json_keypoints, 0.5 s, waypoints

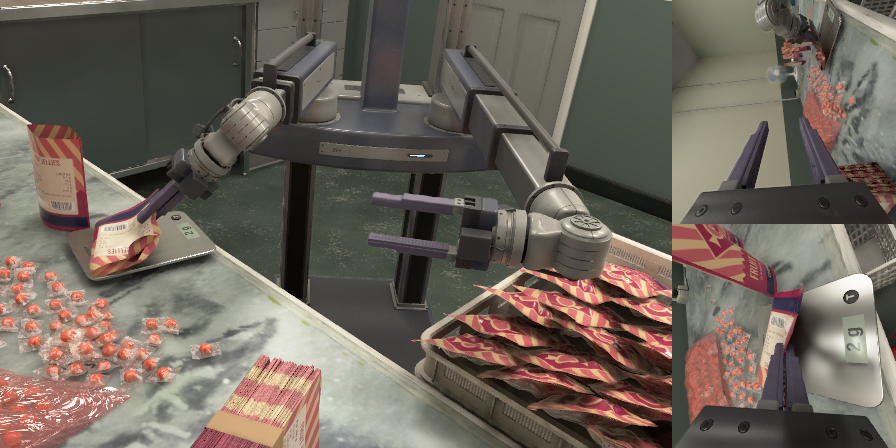R 462 -440 68, -2 -68 -73, -27 71 -65, 2. L 746 -87 233, -25 -97 -4, 2 3 -100, 45. Camera 1455 -200 598, -88 7 -46, 4 100 8
{"right": {"points": [463.9, -357.9, 155.8, 464.7, -447.4, 75.1, 458.9, -432.1, 61.0]}, "left": {"points": [776.2, 28.8, 237.5, 746.9, -86.2, 200.8, 745.5, -88.4, 265.3]}}

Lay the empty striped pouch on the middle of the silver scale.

{"right": {"points": [461.8, -357.4, 148.5, 458.2, -437.4, 58.5, 452.7, -421.9, 47.2]}, "left": {"points": [776.3, 28.9, 237.4, 747.0, -86.2, 200.8, 745.5, -88.2, 265.3]}}
